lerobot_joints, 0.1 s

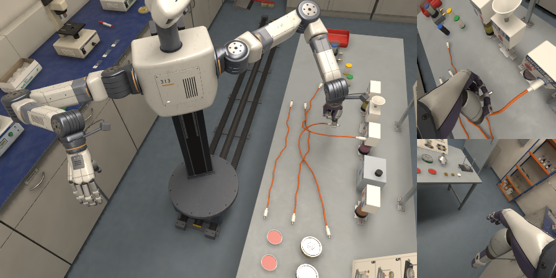R joints 107 88 -89 136 -104 78 -131, 420 -328 1116, 0 0 -100, 100 0 0, 96, tips 15 -12 123, 21 106 124, 4 106 125, -13 107 122, -28 104 102. L joints 75 114 -100 114 -107 72 -27, 251 602 905, 42 -14 -90, 74 -53 42, 2, tips 17 -34 106, 18 -57 108, 6 -45 63, -10 -43 56, -22 -42 51. Torso joints 727. Base. Camera 973 8 1928, -62 5 -78, 20 98 -10
{"right_j1.pos": 107.4, "right_j2.pos": 88.3, "right_j3.pos": -88.5, "right_j4.pos": 135.8, "right_j5.pos": -103.5, "right_j6.pos": 77.9, "right_j7.pos": -131.1, "right_grip.pos": 100, "right_thumb_x.pos": 14.9, "right_thumb_y.pos": -12.0, "right_thumb_z.pos": 123.1, "right_index_x.pos": 21.1, "right_index_y.pos": 105.6, "right_index_z.pos": 124.2, "right_middle_x.pos": 3.9, "right_middle_y.pos": 106.3, "right_middle_z.pos": 125.3, "right_ring_x.pos": -12.5, "right_ring_y.pos": 106.7, "right_ring_z.pos": 121.6, "right_little_x.pos": -28.2, "right_little_y.pos": 104.4, "right_little_z.pos": 102.2, "left_j1.pos": 74.7, "left_j2.pos": 114.5, "left_j3.pos": -100.3, "left_j4.pos": 114.1, "left_j5.pos": -106.7, "left_j6.pos": 72.4, "left_j7.pos": -27.1, "left_grip.pos": 2, "left_thumb_x.pos": 17.0, "left_thumb_y.pos": -34.2, "left_thumb_z.pos": 105.9, "left_index_x.pos": 18.4, "left_index_y.pos": -57.5, "left_index_z.pos": 107.9, "left_middle_x.pos": 6.5, "left_middle_y.pos": -45.3, "left_middle_z.pos": 62.6, "left_ring_x.pos": -10.2, "left_ring_y.pos": -43.2, "left_ring_z.pos": 55.9, "left_little_x.pos": -21.9, "left_little_y.pos": -42.1, "left_little_z.pos": 50.7, "t1.pos": 726.7, "forward.pos": 0.0, "left.pos": 0.0, "turn_left.pos": 0.0}

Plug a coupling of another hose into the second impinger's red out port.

{"right_j1.pos": 107.4, "right_j2.pos": 88.5, "right_j3.pos": -88.5, "right_j4.pos": 135.8, "right_j5.pos": -103.5, "right_j6.pos": 77.9, "right_j7.pos": -131.2, "right_grip.pos": 100, "right_thumb_x.pos": 14.9, "right_thumb_y.pos": -12.0, "right_thumb_z.pos": 123.1, "right_index_x.pos": 21.1, "right_index_y.pos": 105.6, "right_index_z.pos": 124.2, "right_middle_x.pos": 3.9, "right_middle_y.pos": 106.3, "right_middle_z.pos": 125.3, "right_ring_x.pos": -12.6, "right_ring_y.pos": 106.7, "right_ring_z.pos": 121.6, "right_little_x.pos": -28.2, "right_little_y.pos": 104.3, "right_little_z.pos": 102.2, "left_j1.pos": 74.8, "left_j2.pos": 108.1, "left_j3.pos": -98.9, "left_j4.pos": 100.8, "left_j5.pos": -100.4, "left_j6.pos": 73.5, "left_j7.pos": -32.1, "left_grip.pos": 0, "left_thumb_x.pos": 19.0, "left_thumb_y.pos": -40.7, "left_thumb_z.pos": 103.3, "left_index_x.pos": 19.4, "left_index_y.pos": -50.0, "left_index_z.pos": 104.3, "left_middle_x.pos": 6.5, "left_middle_y.pos": -44.9, "left_middle_z.pos": 62.9, "left_ring_x.pos": -10.4, "left_ring_y.pos": -43.5, "left_ring_z.pos": 55.7, "left_little_x.pos": -21.5, "left_little_y.pos": -42.1, "left_little_z.pos": 50.7, "t1.pos": 726.7, "forward.pos": -0.1, "left.pos": -0.1, "turn_left.pos": 0.0}
